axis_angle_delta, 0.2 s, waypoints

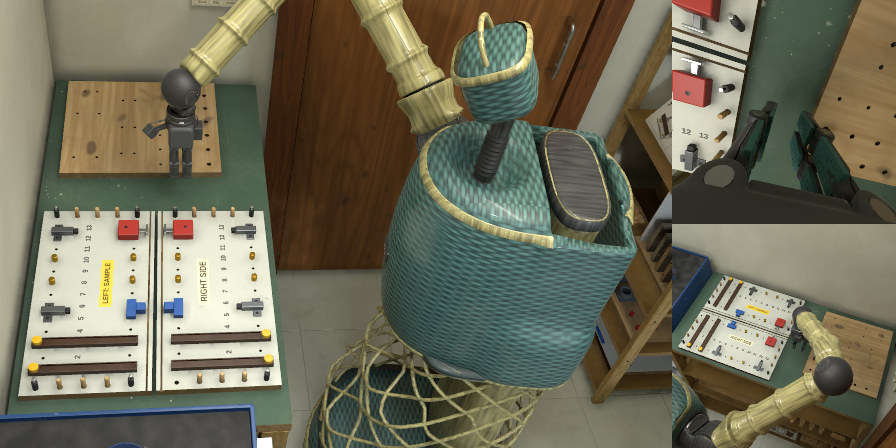R 681 -250 92, 0 0 -100, 16 -99 0, 30. Base. Camera 479 1203 1472, -9 -69 -72, -99 -1 14

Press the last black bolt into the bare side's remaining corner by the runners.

position: 1.0 -5.0 0.0; rotation: -0.71 0.33 -0.62 0.9
base: 0.0 0.0 0.0
